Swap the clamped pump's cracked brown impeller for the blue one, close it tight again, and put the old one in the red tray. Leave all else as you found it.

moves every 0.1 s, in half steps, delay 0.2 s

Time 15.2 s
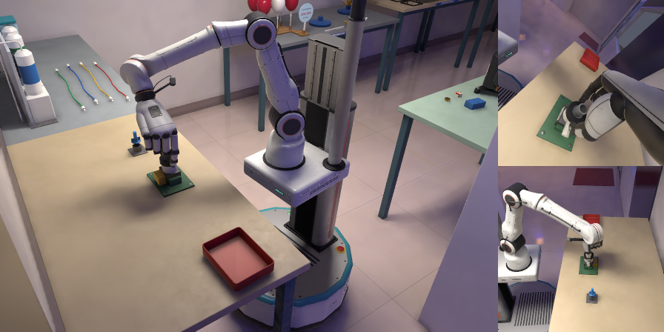C535 R434693537500600501545501411037t521527677i522606678m509564589r486561579l469559572e512601584

R504498501499574502500t500496500i499503500m500499512r500497510l501497505
R504498501498576501500m500500509r500499506l501499506
R503498503497572503500m500501506r500500505l501500505
R503498503499566504500r500500503l500500504
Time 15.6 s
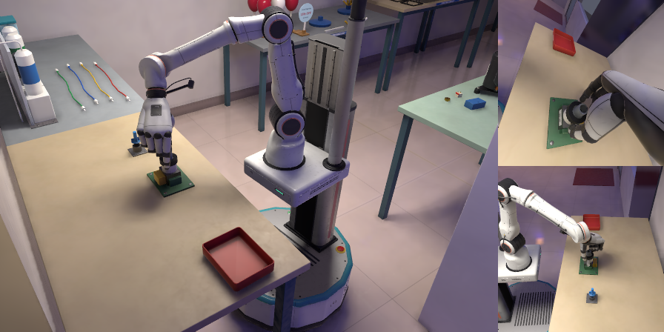C535 R434693537502600501492501400044t521521677i521612678m509562601r486558589l470556579e527597588

R502498501499560502500m500500502r500500503
R502498501499556502500l500500502
R502498501501550502500r500499502l501500502
R502498501501546502500
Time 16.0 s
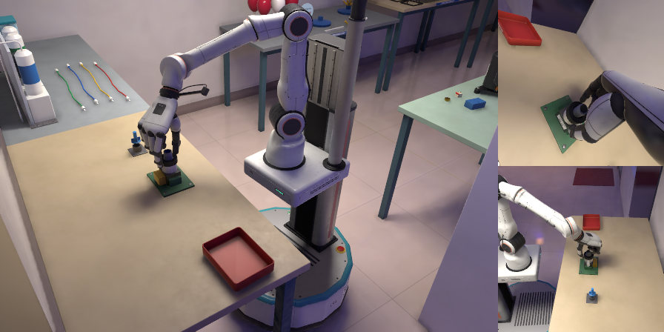C535 R434693537502600500448501415044t521521677i521611678m509562605r486558592l469556583e542596590

R502500501501542502500r500499501
R502500501501538502500
R502500501501534502500
R502500501501532502500
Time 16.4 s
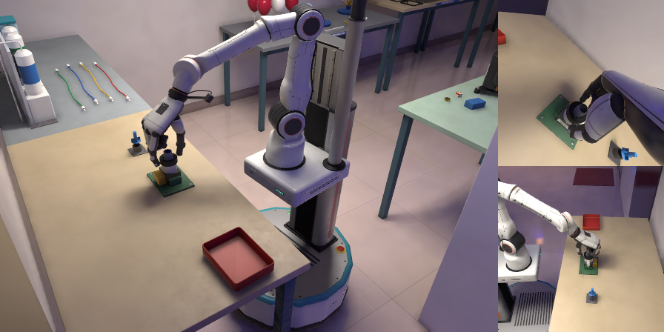C535 R434693537501600500423501436044t521521677i521611678m509562605r486557594l470556584e549597593

R502500501501530502500
R502500501500530500500
R499500502500530500500
R499500502502530501500
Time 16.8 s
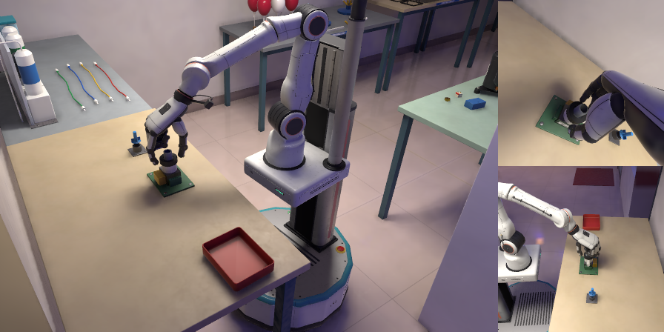C535 R434693537501600500410500456044t521521677i521611678m509562605r486557594l470556584e552598596

R500498500502530501500
R500498500502532501500
R499498502502536501500
R499500502502542501500
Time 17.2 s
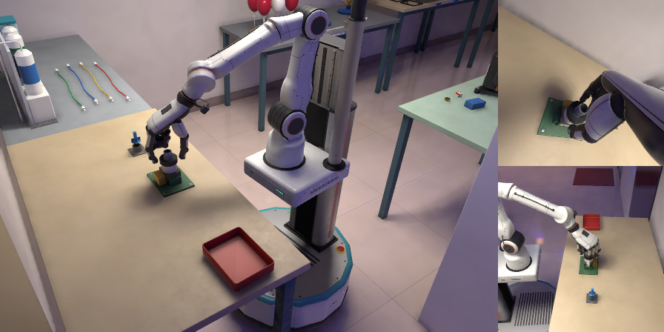C535 R434693537500600499402500479044t521521677i521611678m509562605r486557594l470556584e552598597

R500500500502548501500
R500500500502556499500
R500502500502570499500
R500502500502582499500
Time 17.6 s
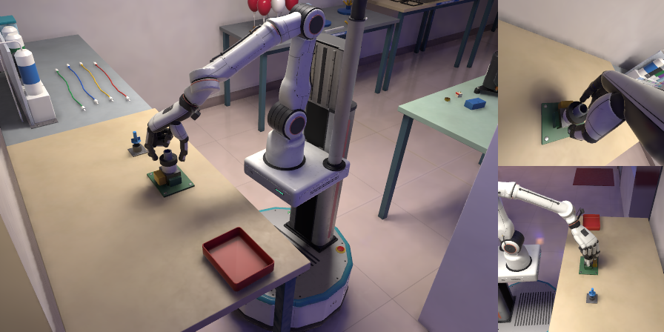C535 R434692537500600499401500516044t521521677i521611678m509562605r486557594l470556584e547597596

R500502500502586499500
R500502500503590497500
R502502499503592497500
R502502499501592496500
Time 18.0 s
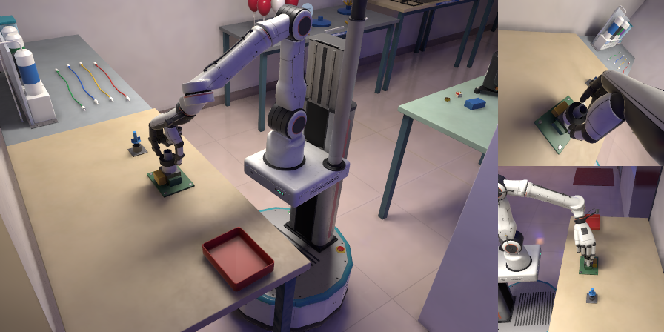C535 R434692537499600499431500572044t521521677i521611678m509562605r486557594l470556584e533597585

R502502499502592494500
R502504501502594494500
R501504498501592496500
R500502500499594496500
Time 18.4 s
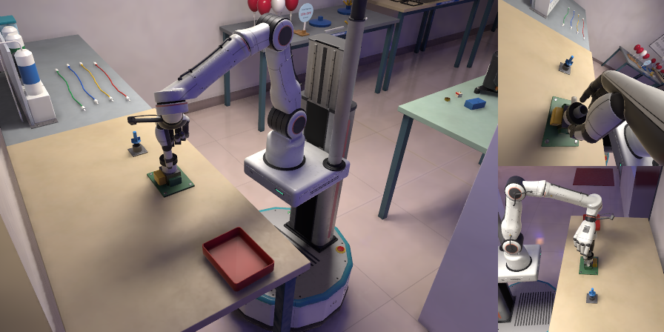C535 R434692537498600500495500600044t521521677i521611678m509562605r486557594l470556584e517601571

R502502501497594495500
R502502501497592495500
R502502501499592496500
R500502500499592498500
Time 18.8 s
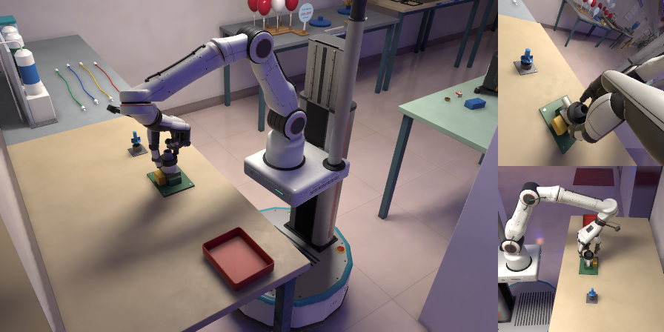C535 R434693537498600500561501579044t521521677i521611678m509562605r486557594l470556584e503608565

R502500501497588497500
R502498501497580497500
R502498501496564499500
R502498501496544499500
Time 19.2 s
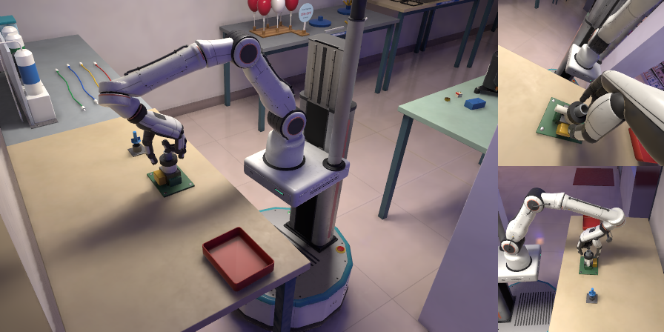C535 R434693537499600502597500524044t521521677i521611678m509562605r486557594l470556584e495611568

R502496501494524498500
hold
hold
hold
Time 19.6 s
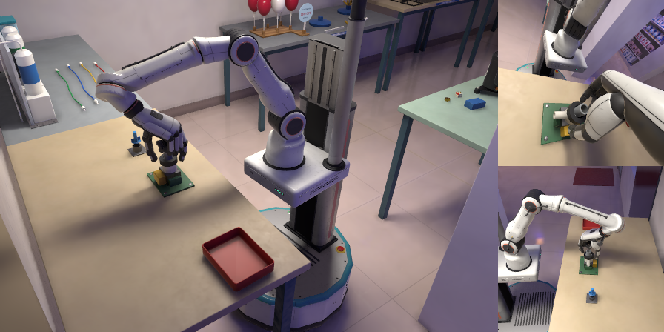C535 R434693537500600500600500502044t521521677i521611678m509562605r486557594l470556584e495610571

R502500501
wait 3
R503498503500498500500t500506500i500494500
R503498503500494500500t500512500i500488500
R501498502499480502500t500513500i500487500
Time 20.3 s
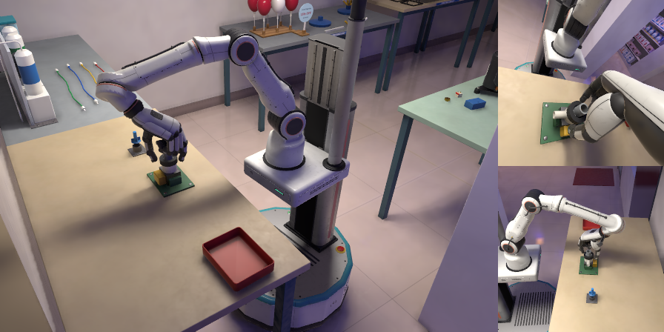C535 R434693537500600500600500503044t521521677i521611678m509562605r486557594l470556584e495610571

R502498501499464502500t500501500i500498500
R502500501502444501500t500509498i502488497m500500498r500500498l500500499
R502500501502426501500t501521495i503476494m500500495r500500496l500500496
R502500501502414501500t502530492i504469491r500500496l501500496
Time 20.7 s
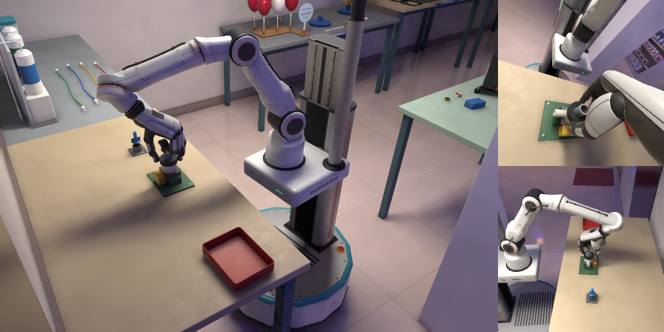C535 R434693538500600499597501524034t522528677i521605679m509562605r486557594l470556584e496610568

R501498502502410501500i504470492m500500495r500500496l501501496
R501498502502408501500t502531492i504468492m500500496r500500496l501501496
R503498503501406502500m500500496r500500496
R503498503501406502500t502532492m500500496r500501496l500501497
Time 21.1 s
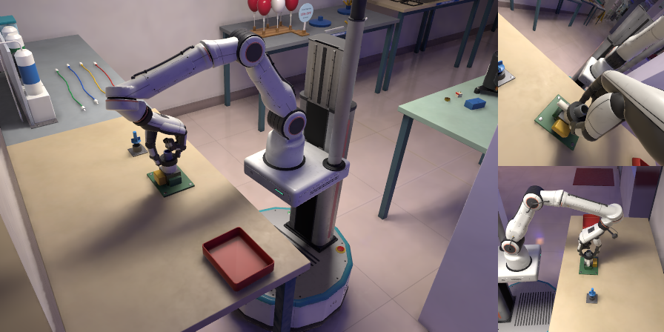C535 R434693537500600499563501578031t522530676i521603678m509562599r486557589l470556580e503607565

R503498503501408502500t502532492m500500496r500501496l500501497
R501498502501408502500m500500496r500501496l500501497
R503498505499406502500i505470492m500501496r499501497l500501497
R503498505499406502500
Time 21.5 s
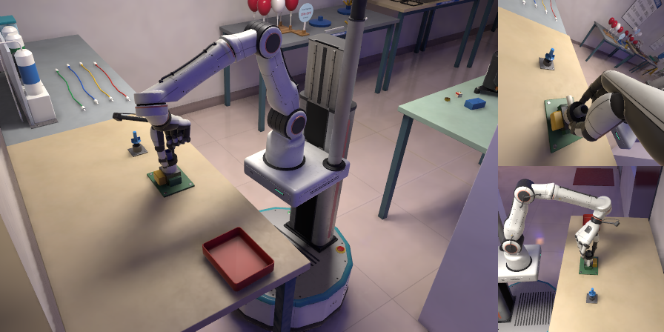C535 R434693537501600500496501600032t522529677i521602678m509562593r486558583l470558575e518601571

R503498505499408502500t501532492m500502498r499502498l500501498
R503500505499408502500
R503500505499410504500
R503500505497412503500m500500499r500502499
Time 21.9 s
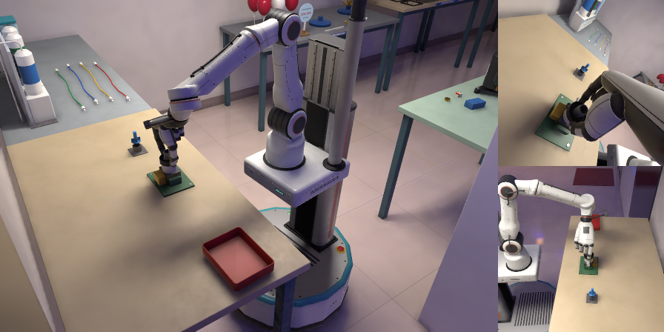C535 R434693537502600500431501573033t523529677i522602678m509564590r486559580l469559573e534597586

R503500505498418501500
R503500505498428501500
R505500505498440501500
R505500505498450501500
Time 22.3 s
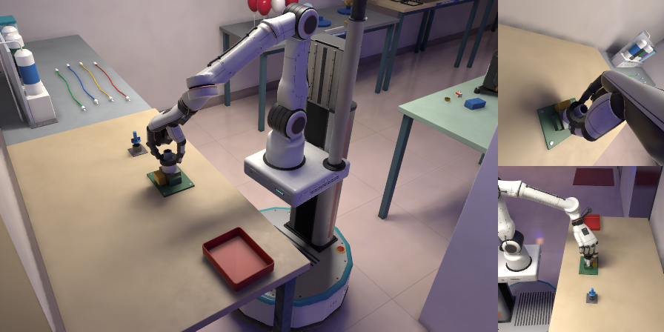C535 R434692537501600501401501516032t523529677i522602678m509564589r486561579l469559572e547597596

R503500505496458501500
R503500505496462499500
R503500505498466499500
R503500505498468499500
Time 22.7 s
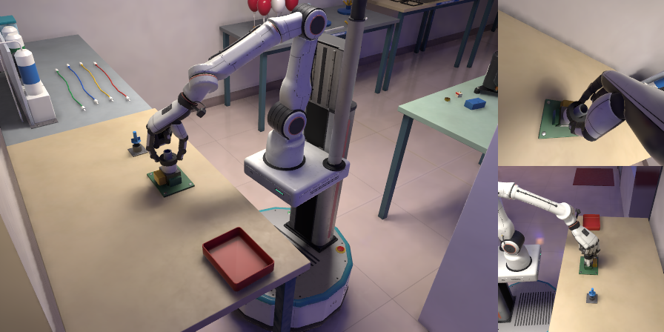C535 R434692537500600501402501479032t523530676i522603678m509564589r486561579l469559572e552598597

R503500505498470499500
R503500505498470499500
R503500505498470499500
R501498502498470499500
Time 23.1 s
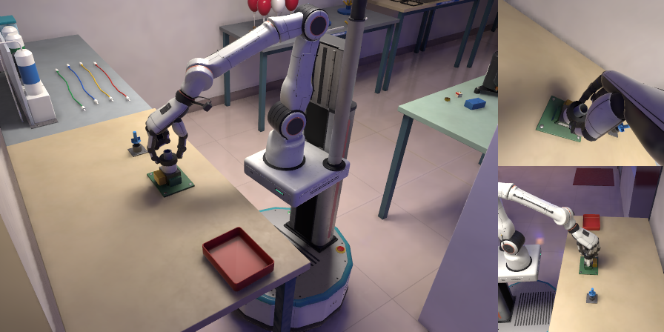C535 R434692537500600501410500456032t523531676i522603678m509564589r486561579l469559572e552598596

R501498502498468499500
R501498502498466499500
R501498502498464499500
R501498502499460498500
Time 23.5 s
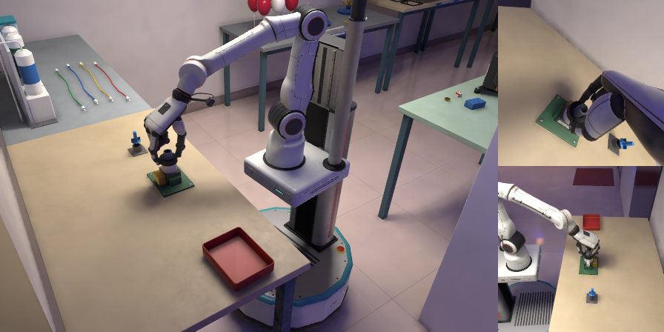C535 R434692537499600501424500435032t522531676i522603678m509564589r486561579l469559572e550597593

R501498502499454498500
R501496504498450499500
R499496504498446499500
R499496502501440498500
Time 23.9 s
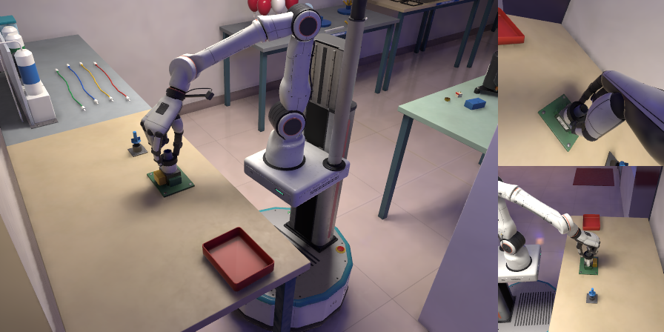C535 R434692537499600501449500414032t521531676i522604678m509564589r486561579l469559572e542596591

R499496502501436498500
R499496502499430498500
R501496502499426498500
R499496502501426498500
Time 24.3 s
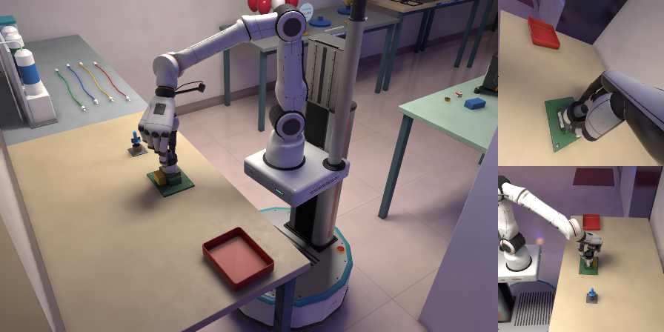C535 R434693537498600501493501400032t521531676i522603678m509564589r486561579l469559572e527597588

R499496502501428496500
R499496502501440496500
R499496502501456496500
R501496502501476498500t504530492i503467491
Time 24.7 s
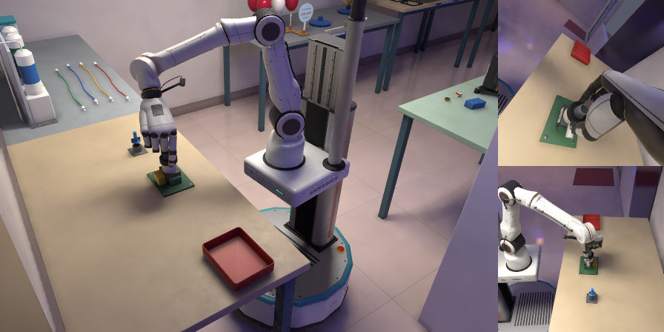C535 R434693538498600500547500412032t521531676i522603678m509564589r486561579l469559572e512601584

hold
hold
hold
R499496502501502498500t503523495i504475494
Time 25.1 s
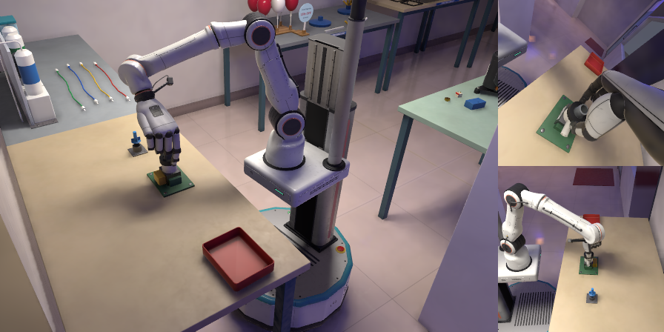C535 R434693538499600500560500420032t521531676i520603678m509564589r486561579l469559572e509602583

R499496502501504498500t501508499i501492499
R501496502500506500500t500499500i500501500
R501496502500508500500t500499500
R502496501500520500500t500498500i500501500
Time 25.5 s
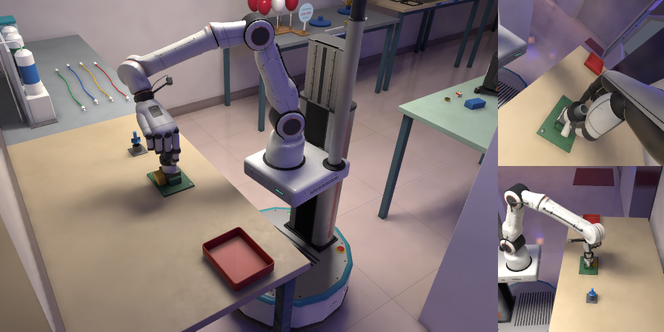C535 R434693538500600500559500419033t521530676i521604678m509564589r486561579l469559572e509602583

R500498500500536500500t500498500i500501500
R501498502499554502500t500494500i500505500m500499503r500499502l500499502
R501498502499570502500t500493500i500507500m500499508
R504498501499576502500t501495500i501505500m500497510r500497508l501497507
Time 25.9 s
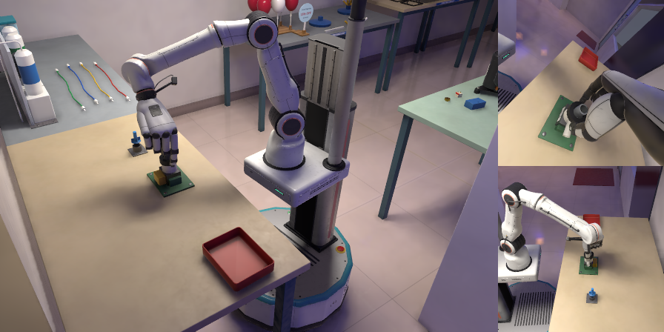C535 R434692538501600501541500409037t521527676i520607678m509564589r486561579l469559572e515600585

R504498501499574502500i501501500m500498510r500498506l501498505
R502498501499572504500m500500508l502497505
R502496501499568504500r500500503l501499506
R502498501499562504500i500499500m500501503
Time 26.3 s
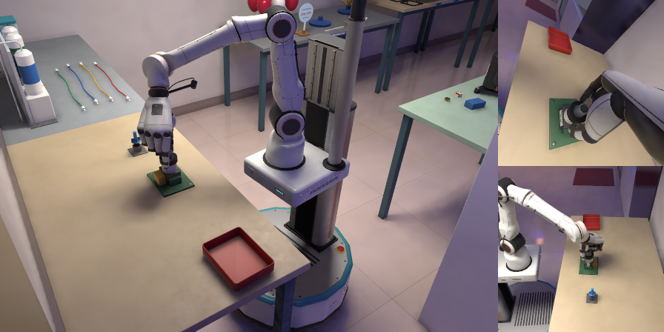C535 R434692538502600501486501401044t522522676i521612678m509561601r486558587l469556578e532597589

R502498501499554504500r500500503l500501504
R502498501499550502500m500500501r500500503
R502498501499546502500r500500503
R502500501501540502500
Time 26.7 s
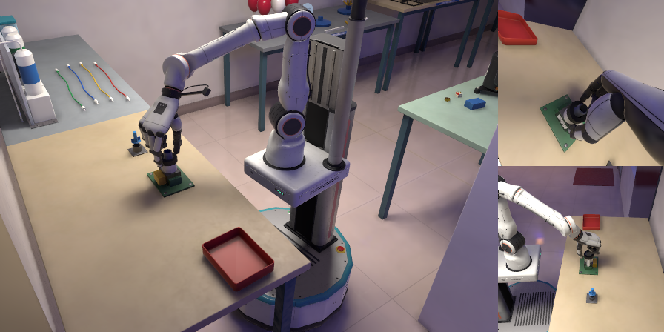C535 R434692538501600500444501417044t522521676i521611678m509562605r486558590l470555584e545597591

R502500501501538502500r500499502
R502498501501536502500
R501500502501532502500
R499500502501530502500
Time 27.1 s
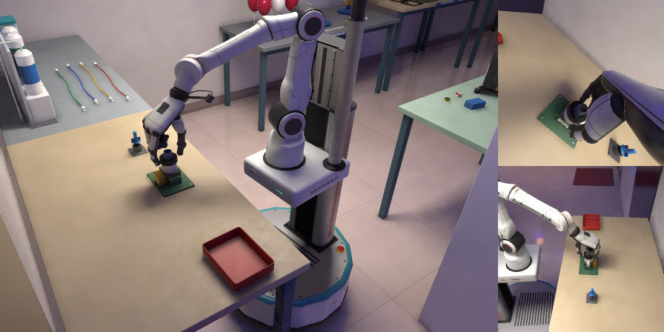C535 R434692538501600500421501438044t522521676i521611678m509562605r486557593l470556584e551597594

R500500500500530500500
R500498500500530500500
R502498501502530501500
R502500501502532501500
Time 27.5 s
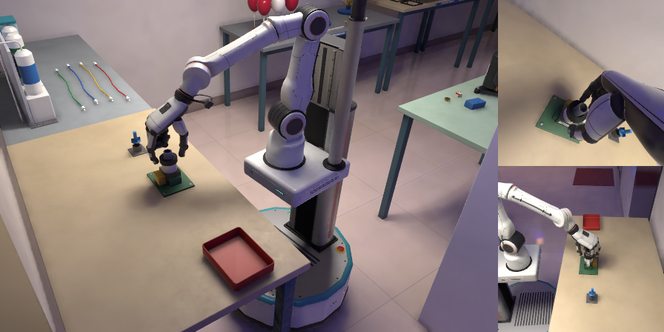C535 R434692538501600499409500459044t522521676i521611678m509562605r486557594l470556584e553598596

R500500500502534501500
R499500502502536501500
R499500502502540501500
R500500500502548501500
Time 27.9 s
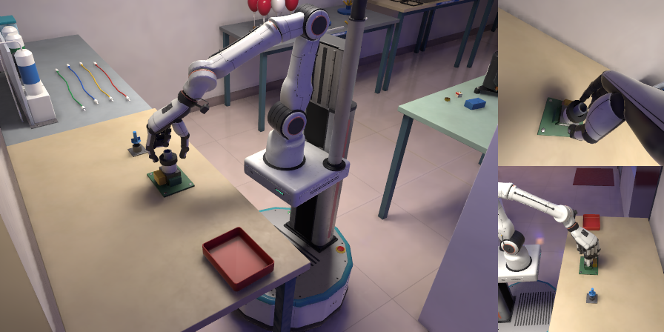C535 R434692538500600499401500483044t522521676i521611678m509562605r486557594l470556584e552598598

R500500500502558499500
R500500500502570499500
R498500499502580499500
R500502500502586499500
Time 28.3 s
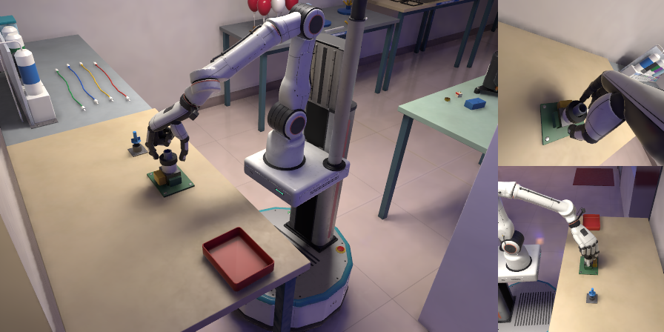C535 R434692538500600499403500523044t522521676i521611678m509562605r486557594l470556584e545597595

R501502498503588497500
R501502498503592497500
R501502498503592497500
R502504499502592494500
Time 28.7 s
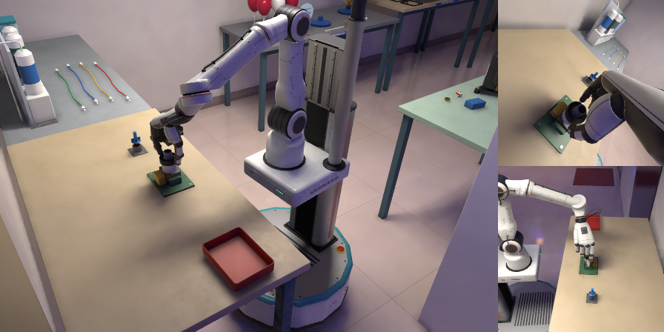C535 R434692538499600499438500578044t522521676i521611678m509562605r486557594l470556584e530597581

R502504499502592494500
R500502500501592496500
R500502500499592496500
R502502501499592496500
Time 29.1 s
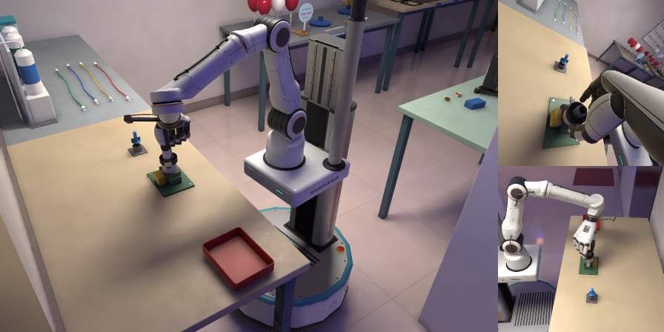C535 R434692538498600500504500600044t522521676i521611678m509562605r486557594l470556584e513603568

R502502499499594496500
R501502498497594497500
R500502500497592497500
R501500502497586497500
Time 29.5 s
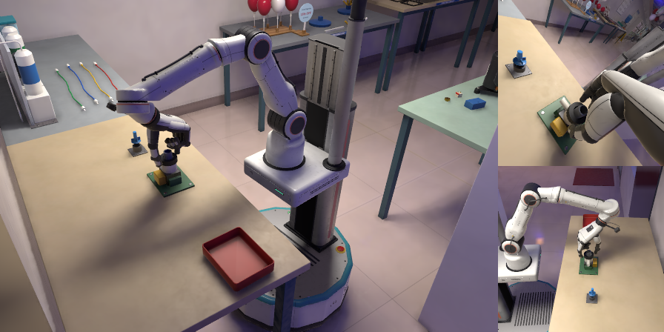C535 R434692537499600501569500573044t522521676i521611678m509562605r486557594l470556584e500609565

R502498501497578497500
R502498501497564497500
R502498501496544499500
R502498501496522501500
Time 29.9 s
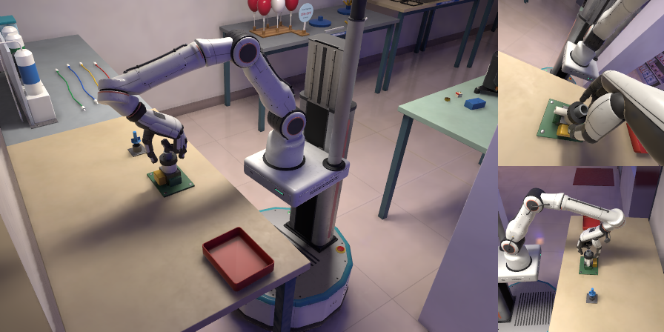C535 R434692538500600502598500518044t522521676i521611678m509562605r486557594l470556584e495611569

hold
hold
R502498501498500499500
hold
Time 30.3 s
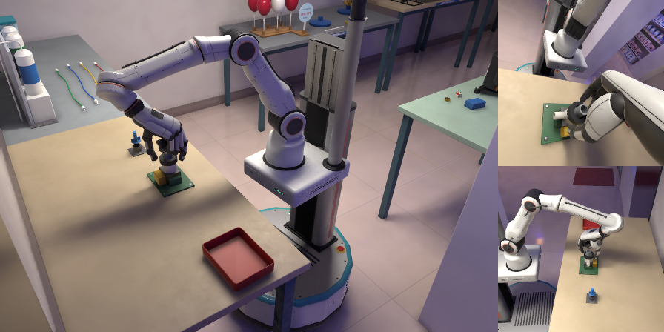C535 R434693538500600501600500503044t522521676i521611678m509562605r486557594l470556584e495610571

Rt500503500i500497500
R502498501500498500500t500509500i500491500
R502498501500492500500t500512500i500487500
R502498501500480500500t500511500i500488500
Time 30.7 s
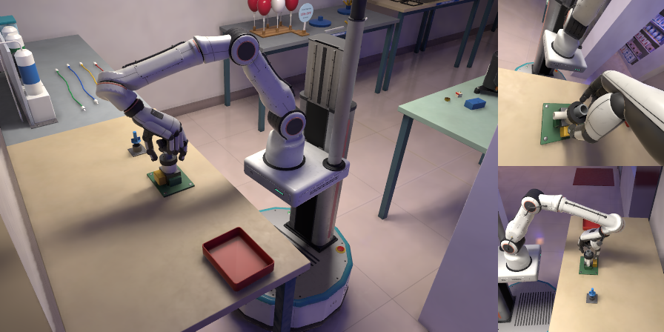C535 R434692538500600500600500503042t522523676i521609678m509562605r486557594l470556584e495610571

R502500501500464500500t500503500i501494499
R502500501500444500500t500514497i502483496m500500497r500501497l500500497
R502500501499426502500t501526493i504472492m500499495r500500496l501500496
R502500501499416502500t501530492i504469491r500500496l501501496
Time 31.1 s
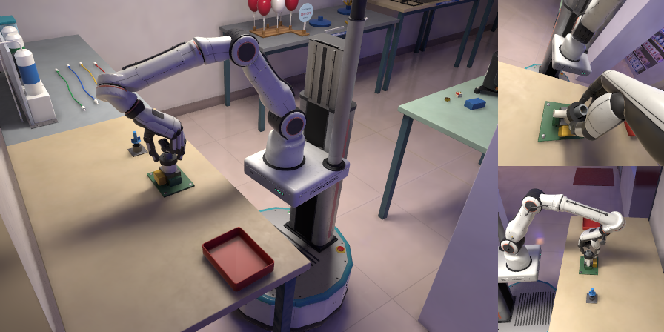C535 R434692537500600500597500524033t522528677i521604679m509562605r486557594l470556584e496610568

R502500501502410501500t501532492i504467491m500500495r500500496l501501496
R502498501504408501500m500500495r500500496
R501498502502406501500r500501496l501501497
R503500503501406502500m500500496r500501496l500501497
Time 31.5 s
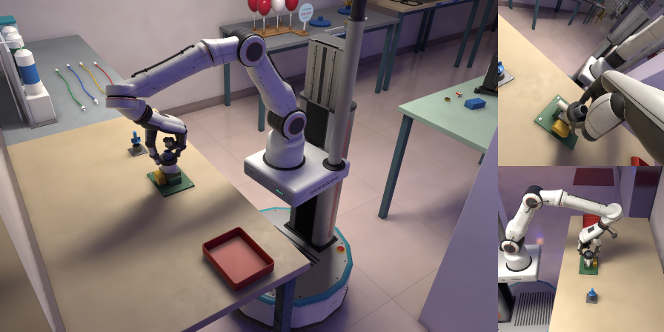C535 R434692537500600499563501578031t522530676i521602678m509561598r486557588l470557579e504607565

R503500503501406502500m500500496r499501496l500501497
R503498503501408502500
R503500503499408502500i505469492m500501497r499501497l500501497
R503500503499408502500
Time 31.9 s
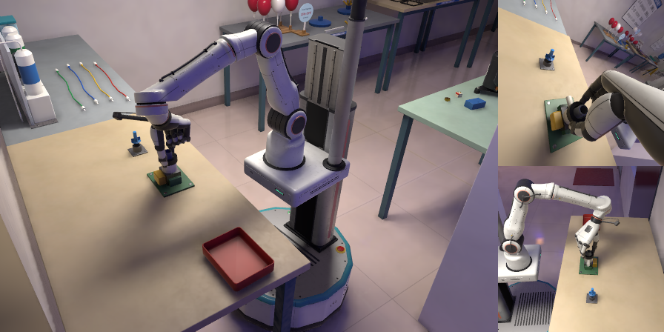C535 R434692537501600500496500600031t522529677i520601678m509561593r486558583l470558575e518601571

R503500505499408502500m500502498r500502498l500501498
R503500505499406502500
R503500505499408502500t500532492m500501498r500502498
R505500505497412503500
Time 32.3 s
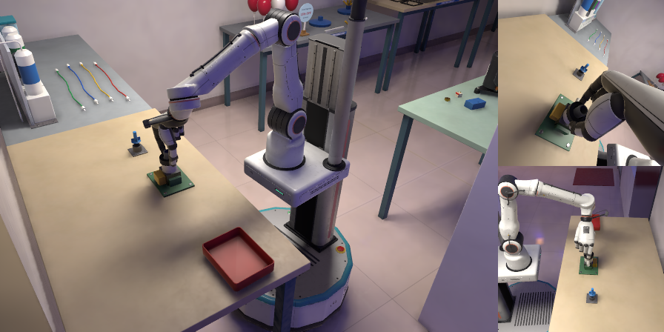C535 R434692537502600500432501573032t523529677i521601678m509563590r486559581l469559573e534597586

R505500505497418503500
R505500505498428501500
R505500505498438501500
R503502505498450501500
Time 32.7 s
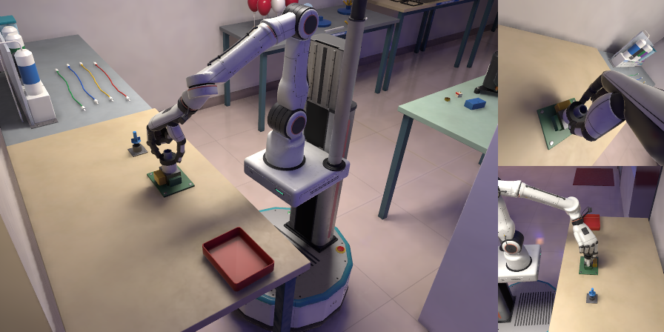C535 R434692537501600501401501517032t524530676i521602678m509564589r486561579l469559572e547597596

R503502505498458501500t498531492i505467491
R503500505498462501500
R503500505498466499500
R503500505498468499500
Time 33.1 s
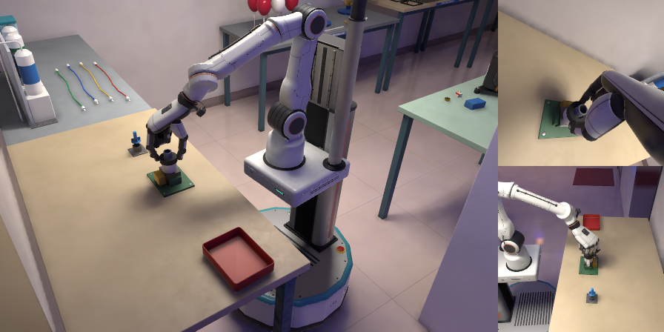C535 R434692537500600501402500479032t523530676i521603678m509564589r486561579l469559572e552598597

R503500505498470499500
R503500505498470499500
R503500505498470499500
R503500505498468499500
